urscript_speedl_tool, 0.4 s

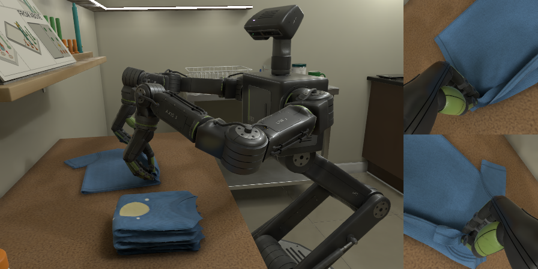R -242 339 1026, 36 93 11, -89 38 -27, 0, tips 15 31 123, 20 45 124, 3 44 124, -12 47 122, -27 49 109. L -155 360 824, 39 91 12, 88 -41 25, 0, tips 12 -40 124, 21 -48 125, 2 -49 125, -12 -47 122, -28 -49 109. Base. Camera 1187, -1 29 96, 100 2 0

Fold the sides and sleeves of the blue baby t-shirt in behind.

speedl(in_tool([-0.001, 0.030, 0.019, 0.08, 0.00, 0.00]), a=5) # right
rq_move(255) # right
set_thumb([0.000, 0.000, 0.000]) # right
set_index([0.000, 0.000, 0.000]) # right
set_middle([0.000, 0.000, 0.000]) # right
set_ring([0.000, 0.000, 0.000]) # right
set_little([0.000, 0.000, 0.000]) # right
speedl(in_tool([0.000, 0.000, 0.000, 0.00, 0.00, 0.00]), a=5) # left
rq_move(253) # left
set_thumb([0.000, 0.000, 0.000]) # left
set_index([0.000, 0.000, 0.000]) # left
set_middle([0.000, 0.000, 0.000]) # left
set_ring([0.000, 0.000, 0.000]) # left
set_little([0.000, 0.000, 0.000]) # left
set_base([0.000, 0.000, 0.000])
